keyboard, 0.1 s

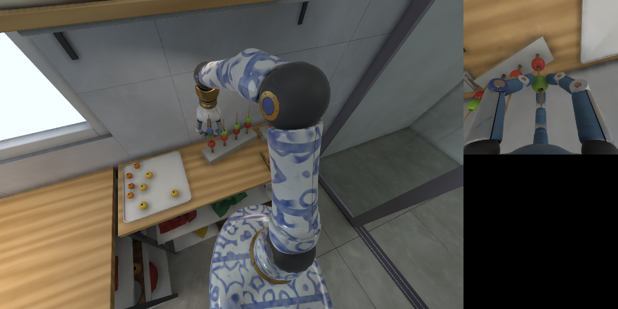R -92 516 489, -8 99 7, -91 -10 41, 23, tips 0 -20 146, 16 9 146, -19 11 146. Base. Camera 698, 0 81 58, 100 0 0

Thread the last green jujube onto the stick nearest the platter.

> f11 s1 x15
